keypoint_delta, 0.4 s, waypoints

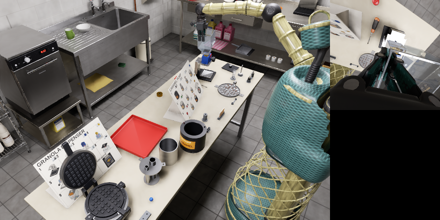R 278 877 1856, 10 99 3, 42 -7 90, 3. Base. Camera 2077, -1 66 75, 100 1 0

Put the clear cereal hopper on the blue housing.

R499503499504499506500500498 B500500500
